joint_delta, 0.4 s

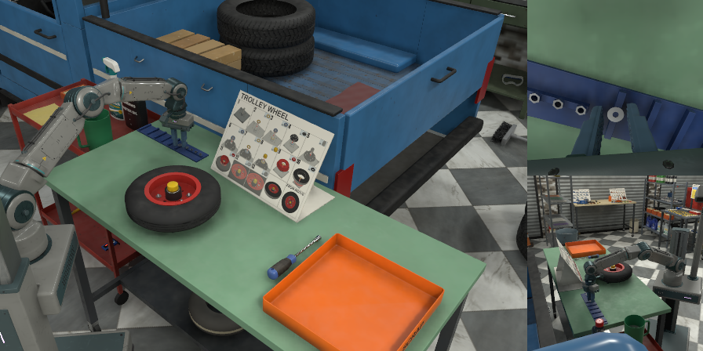R joints 31 58 -26 53 23 73 -28, 566 -453 905, 0 0 -100, 42 91 0, 25. Torso joints 475. Base. Camera -1163 -579 1939, 82 -9 -57, -10 -99 1

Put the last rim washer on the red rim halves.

R497499498504498495501487 B500500500
